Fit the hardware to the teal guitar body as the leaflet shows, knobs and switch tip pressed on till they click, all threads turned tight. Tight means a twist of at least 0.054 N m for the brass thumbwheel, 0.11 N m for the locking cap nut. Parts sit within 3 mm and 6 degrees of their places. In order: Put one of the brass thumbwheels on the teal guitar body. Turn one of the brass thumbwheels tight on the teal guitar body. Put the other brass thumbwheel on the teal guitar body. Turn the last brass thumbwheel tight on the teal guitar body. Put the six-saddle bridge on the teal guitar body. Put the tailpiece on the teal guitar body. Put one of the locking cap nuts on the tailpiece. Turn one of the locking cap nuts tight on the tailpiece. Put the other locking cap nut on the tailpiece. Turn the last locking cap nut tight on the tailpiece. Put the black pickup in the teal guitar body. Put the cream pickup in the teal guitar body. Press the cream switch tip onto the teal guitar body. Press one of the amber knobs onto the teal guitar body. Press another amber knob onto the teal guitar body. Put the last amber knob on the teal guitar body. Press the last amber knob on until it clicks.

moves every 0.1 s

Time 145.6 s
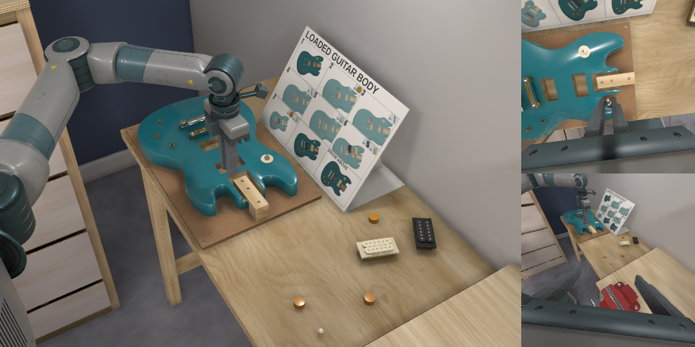C544 R511685345511567574599503483128e483699238 L478746508500600499559499419015e394683522

L478498589501433500500
L478499589501433500500
L479499589501432500500
L479499588501432500500
L479501587501433501500
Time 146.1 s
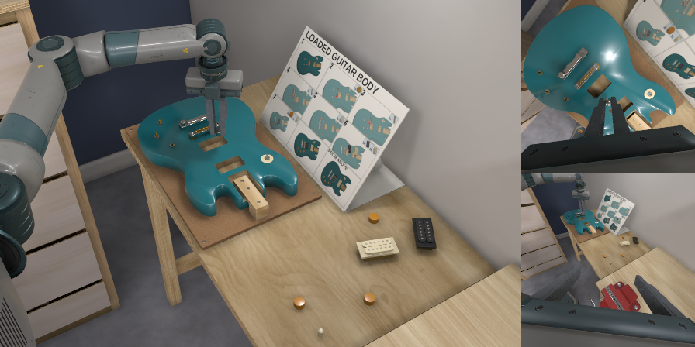C544 R511685345511567574599503483128e483699238 L469746543500600499600500497015e387682522

L480503584502435501500
L482507574502443501500
L486511560502454500500
L490514539502470500500
L495516520
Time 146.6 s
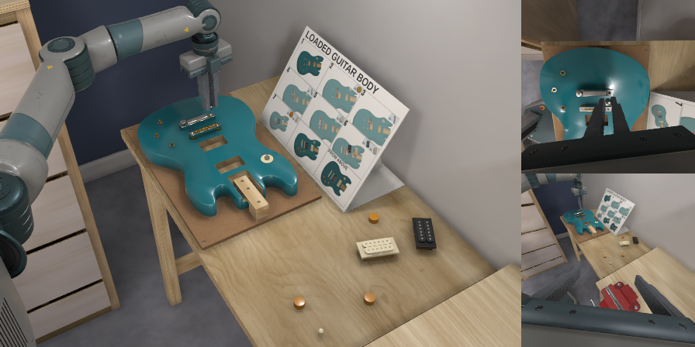C544 R511685345511567573599503483128e482699238 L463749570500600499576500565015e393683522

L498514507
L500510501
L500505499
hold
hold
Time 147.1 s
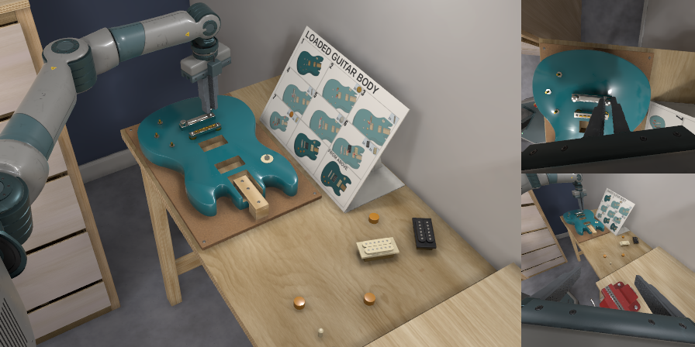C544 R511685345511567574599503483128e482699238 L462753572500600500573500569015e393684522

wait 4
L500498498
hold
hold
L499498498
hold
hold
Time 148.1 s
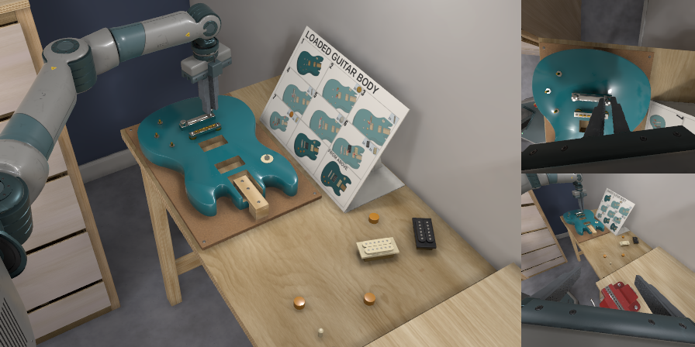C544 R511685345511567574599503483128e482699238 L462753572500600500573500569015e393684522

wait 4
L499500499
L498502499
L498503499
hold
L499502499
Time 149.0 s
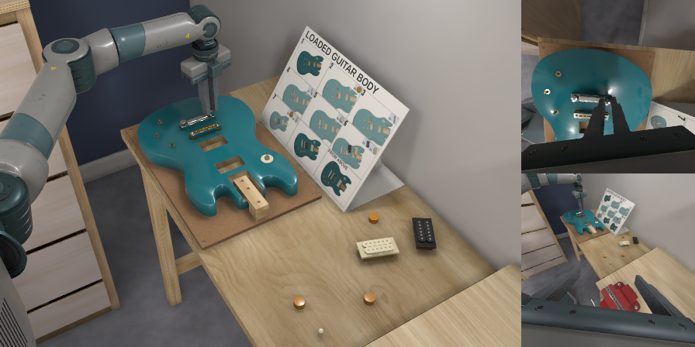C544 R511685345511567574599503483128e482699238 L462755572500600500573500569015e393684522

L499502499
L499503499
L499503499
L499502499
hold
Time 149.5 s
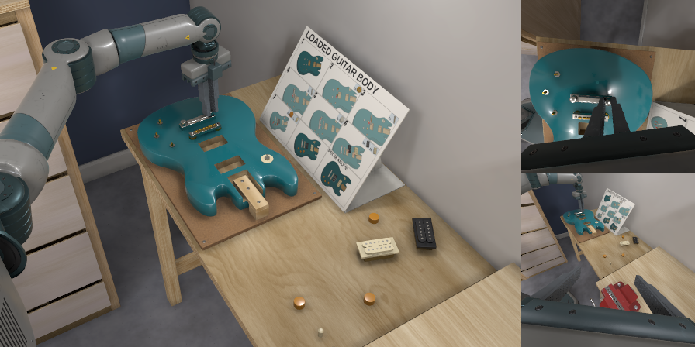C544 R511685345511567574599503483128e482699238 L462756572500600500573500569015e393684522

hold
hold
L499501499500523500500
L499501499500547500500
L499501499500567500500
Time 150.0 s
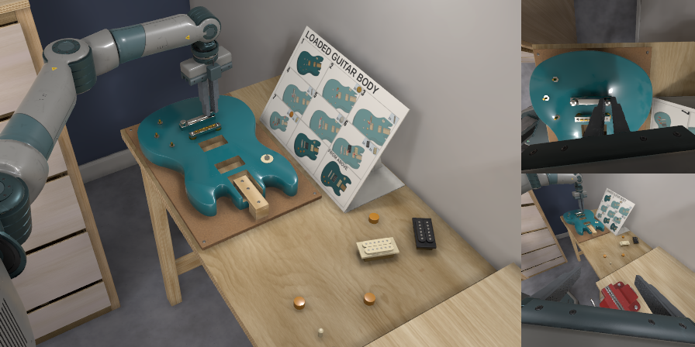C544 R511685345511567574599503483128e483699238 L462756572500600500584500555015e393684522

L498501499500576500500
L498501499500579500500
L498501499500580500500
L498501499500580500500
L498501499500580500500
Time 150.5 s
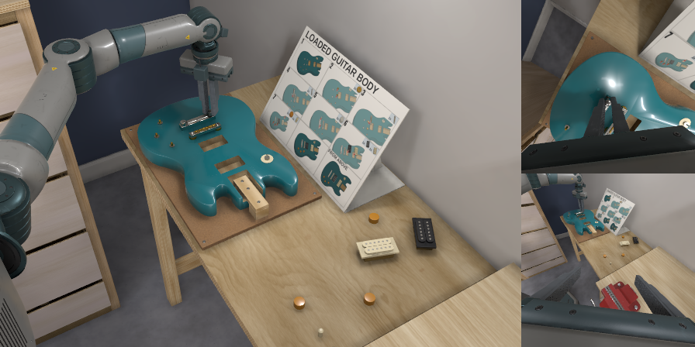C544 R511685345511567574599503483128e483699238 L462756572500600500590500456015e393684522

L498501499500580500500
L498501499500580500500
L498501499500580500500
L498501499500580500500
L498501499500580500500
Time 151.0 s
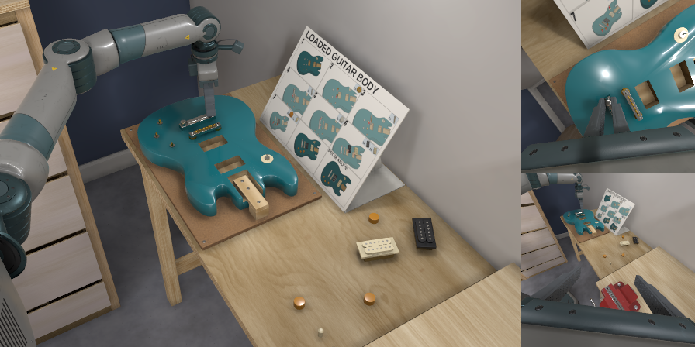C544 R511685345511567574599503483128e483699238 L462756572500600500505500400015e393684522

L499501499500580500500
L499501499501580500500
L499501499501580500500
L499501499501580500500
L498501499500580501500
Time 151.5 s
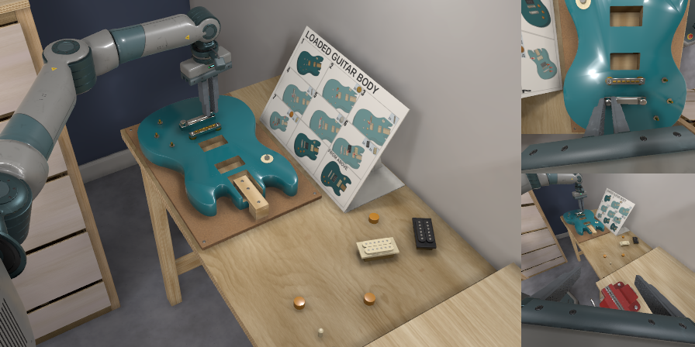C544 R511685345511567574599503483128e483699238 L462756572501600500415500447015e393684522

L498501499500580501500
L498501499500580501500
L499500499500576500500
L499500499500557500500
hold
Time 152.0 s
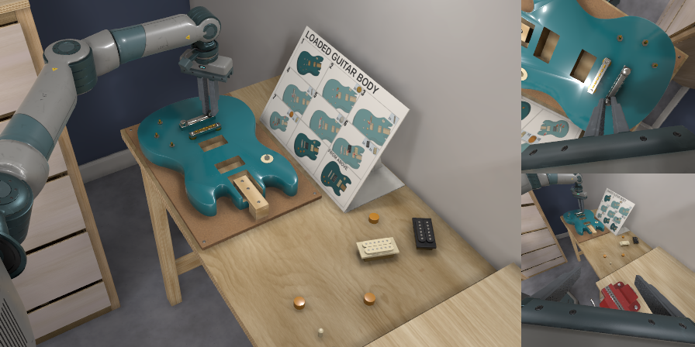C544 R511685345511567574599503483128e483699238 L462756572500600500410500543015e394684522

hold
hold
hold
hold
L499500499501501500510
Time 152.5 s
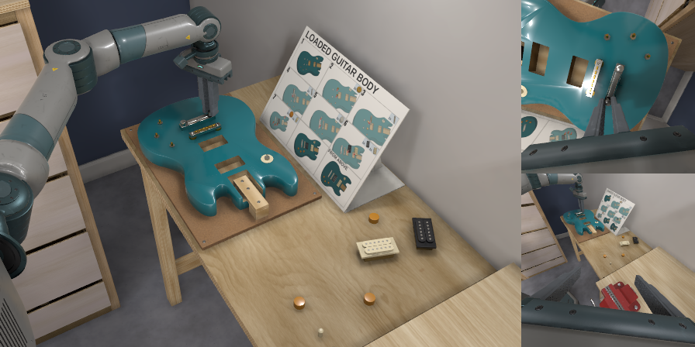C544 R511685345511567574599503483128e483699238 L462756572500600500416500554015e394684522

L499500499501501500507
L499500499500497500500
L499498499500477500500
L499498499500454500500
L499498499500437500500
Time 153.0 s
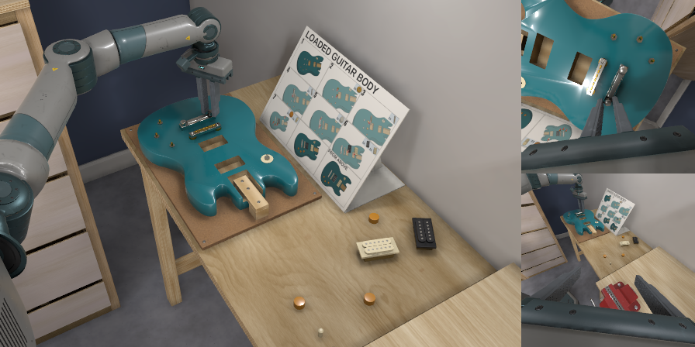C544 R511685345511567574599503483128e482699238 L462756572500600500408500538022e394684522

L499499499500428500500
L499499499500425500500
L499499499500423500500
L499498499500423500500
L499498498500423500500
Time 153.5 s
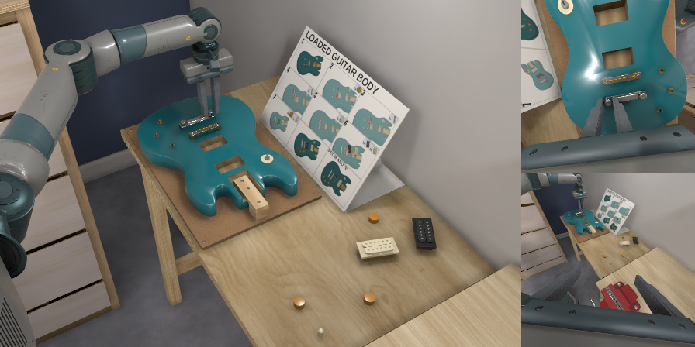C544 R511685345511567573599503483128e482699238 L462756572500600500417500444022e394684522

L499498498500423500500
L499499498500423500500
L499499499500423500500
L499499499501423500500
L499498499501423500500
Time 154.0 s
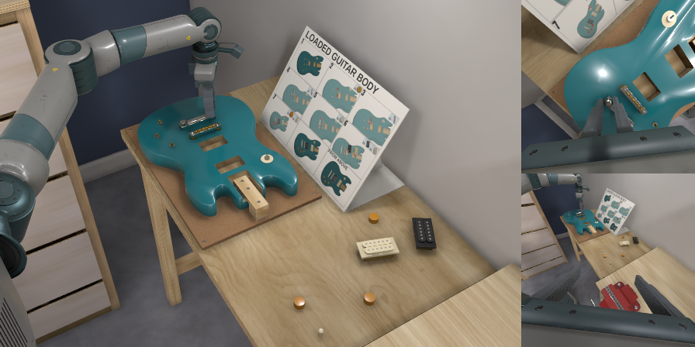C544 R511685345511567574599503483128e482699238 L462756572500600500506500400022e394685522

L499498499501423500500
L499498499500423499500
L499499499500423499500
L499499499500423500500
L499499499500423500500
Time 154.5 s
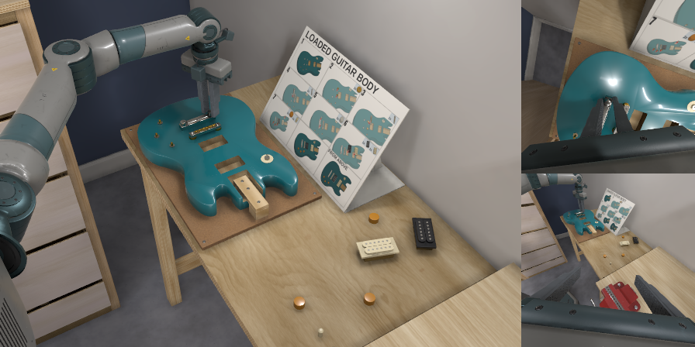C544 R511685345511567574599503483128e482699238 L462756572500600500589500454022e393684522

L499498499500422500500
L499498499500422500500
L499498499500423500500
L499498499500423500500
L499499499500423500500
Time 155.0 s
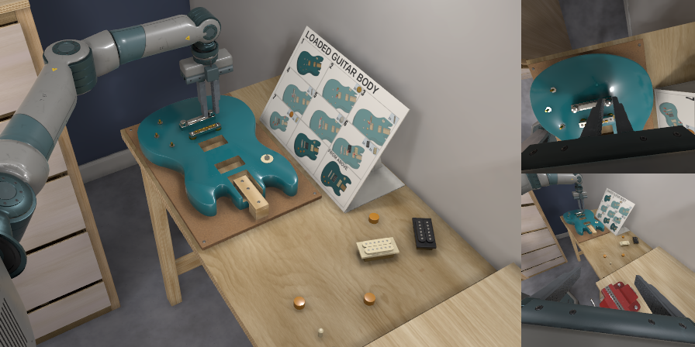C544 R511685345511567574599503483128e482699238 L462756572500600500584500554022e393685522

L499499499500423500500
L499499499500423500500
L499498499500427500487
L499498499500446500500
L499498499500468500500
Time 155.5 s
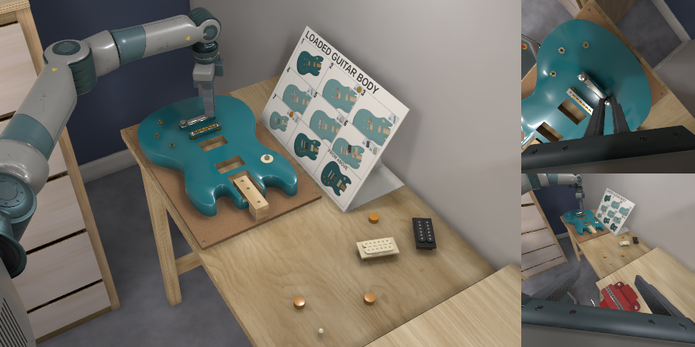C544 R511685345511567574599503483128e482699238 L462756572500600500503500600015e393685522

L499498499
L499498499500499500500
L499498499500522500500
L499498499500545500500
L499498499500563500500
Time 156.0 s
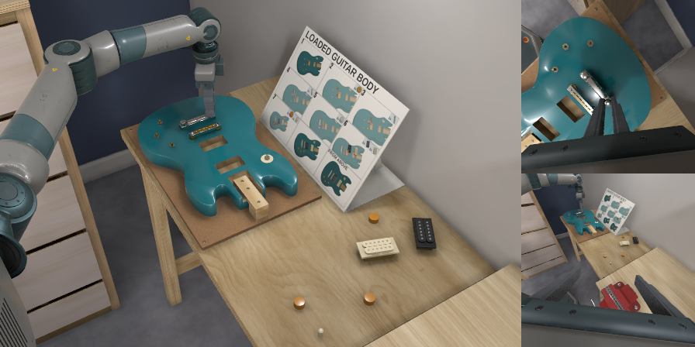C544 R511685345511567573599503483128e482699238 L462756572500600500509500600015e394685522

L499498499500572500500
L499498499500575500500
L499498499500577500500
L499498499500577499500
L499498499500577499500
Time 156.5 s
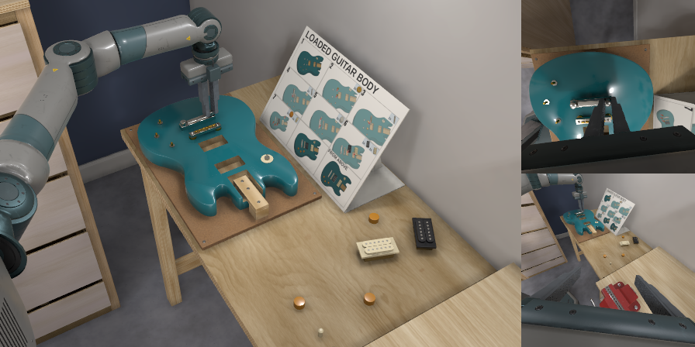C544 R511685345511567574599503483128e482699238 L462756572500600500588500547015e394685522

L499498499500577499500
L499498499501577500500
L499498499501577500500
L499498499500578500500
L499498499500577500500
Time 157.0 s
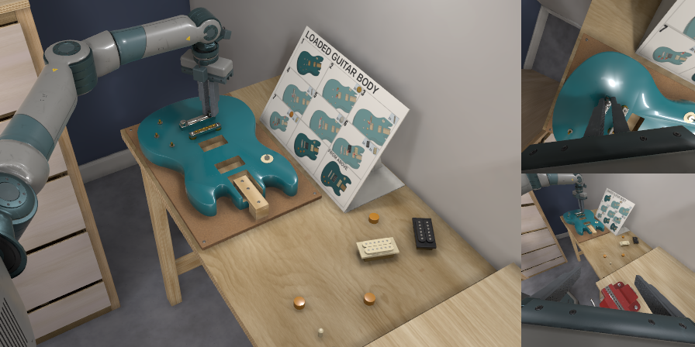C544 R511685345511567574599503483128e482699238 L462756572500600500585500448015e394685522

L498498499500577500500
L498498499500577500500
L498498499500577500500
L498498499500577500500
L498498499500577500500
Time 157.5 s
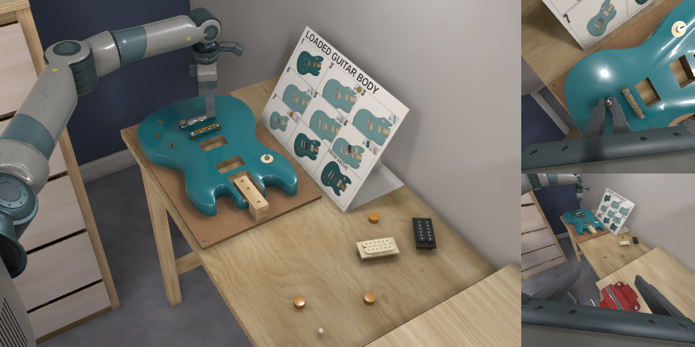C544 R511685345511567573599503483128e482699238 L462756572500600500499500400015e394685522

L498498499500577500500
L498498499500577500500
L498498499500578500500
L498498499500578500500
L498498499500577500500
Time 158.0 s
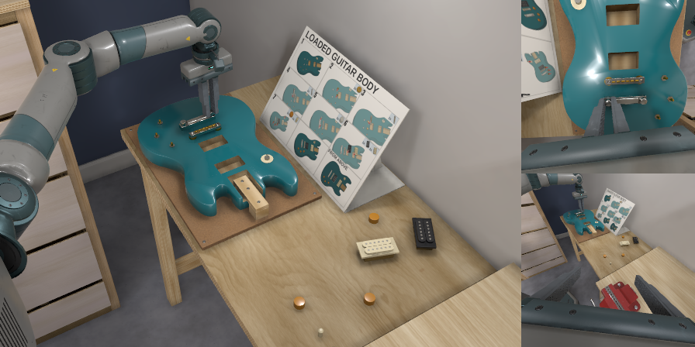C544 R511685345511567573599503483128e482699238 L462756572500600500413500450015e393685522

L498498500500577500500
L498498500500577500500
L499498500501573500500
L499498500501554500500
L499498500501532500500
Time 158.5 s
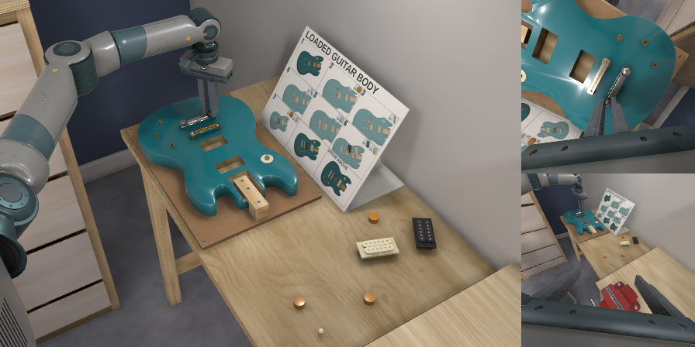C544 R511685345511567574599503483128e483699238 L462756572500600500410500544015e394685522

hold
hold
hold
hold
L499498500501500500510
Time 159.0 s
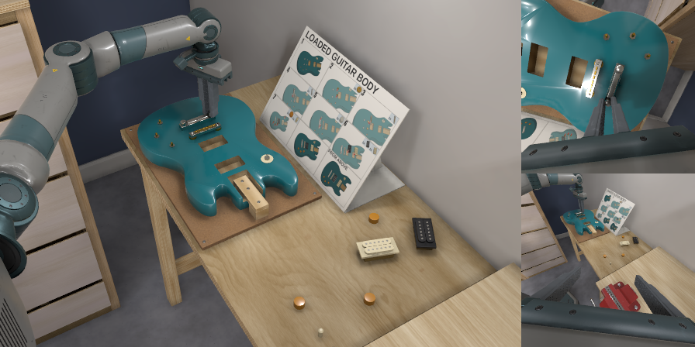C544 R511685345511567574599503483128e483699238 L462756572500600500417500555015e394685522

L499498500501500500507
L499498499500496500500
L499498498500477500500
L499498498500454500500
L499498498500436500500
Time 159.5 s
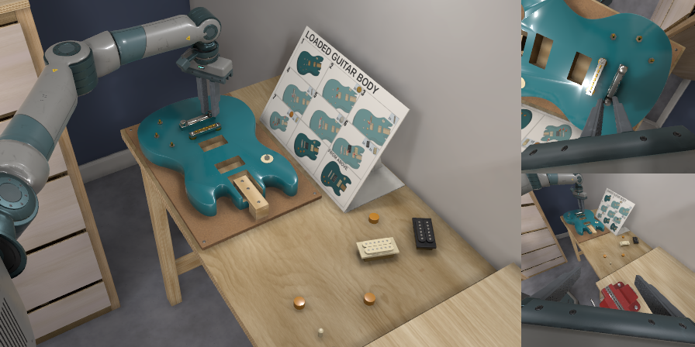C544 R511685345511567574599503483128e483699238 L462756572500600500408500539022e394685522

L499499499500427500500
L499499499500425500500
L499499499500424500500
L499498498500423500500
L499498498500423500500
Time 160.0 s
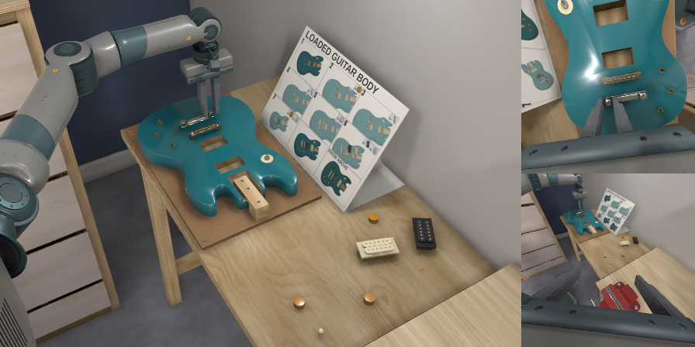C544 R511685345511567573599503483128e482699238 L462756572500600500417499444022e394685522

L499498498500423500500
L499498499501423500500
L499499499501423500500
L499499499501423500500
L499498499500423499500
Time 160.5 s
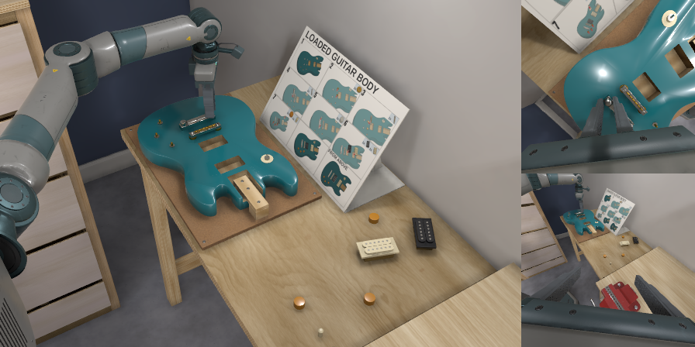C544 R511685345511567573599503483128e482699238 L462756572499600500506500400022e394685522

L499498499500423499500
L499498499500422500500
L499499499500423500500
L499499499500423500500
L499499499500423500500
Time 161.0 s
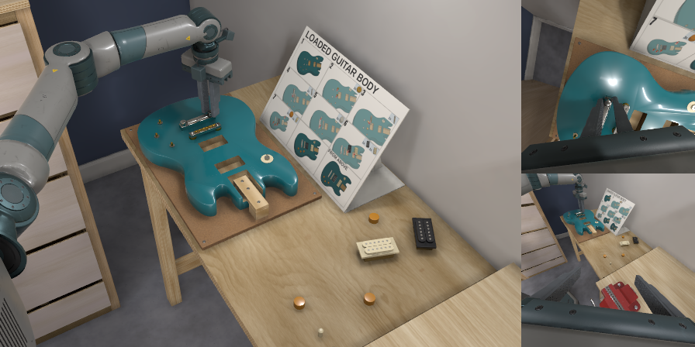C544 R511685345511567573599503483128e482699238 L462756572500600500589500454022e394685522

L499498499500423500500
L499498499500423500500
L499498499500423500500
L499499498500423500500
L499499498500423500500
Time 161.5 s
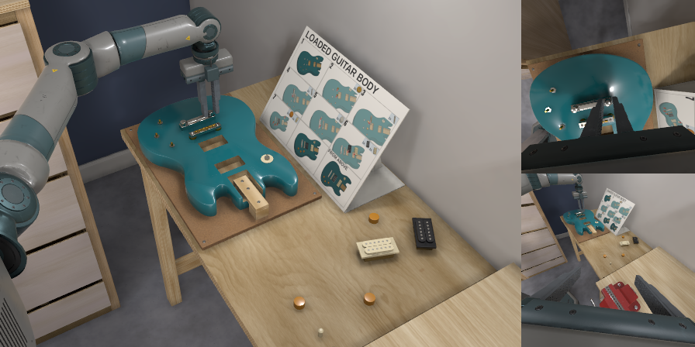C544 R511685345511567574599503483128e482699238 L462756572500600500585500553022e394685522

L498499499500423500500
L498498499500422500500
L498498499500426500487
L499498499500446500500
L499498499500468500500
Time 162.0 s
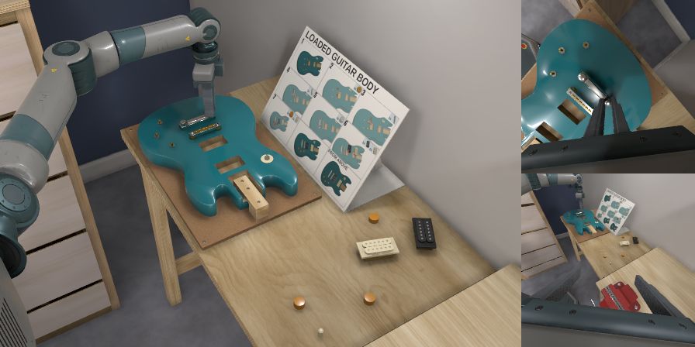C544 R511685345511567574599503483128e482699238 L462756572500600500502500600015e393685522

hold
L499498499500499500500
L499498499500522500500
L499498499500545500500
L499498499500563500500
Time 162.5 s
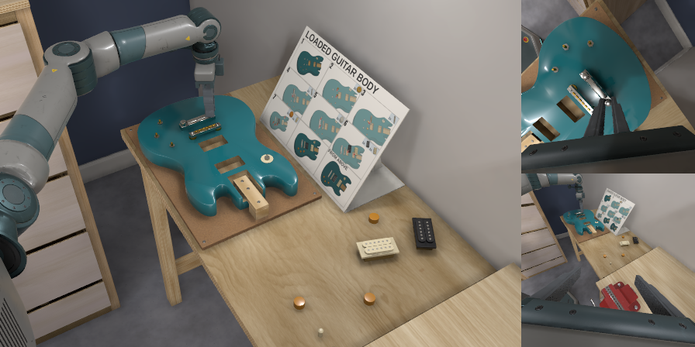C544 R511685345511567573599503483128e483699238 L462756572500600500509500600015e393685522

L499498499500572500500
L499498499500575500500
L499498499500577500500
L499498499500577500500
L499498499500577500500
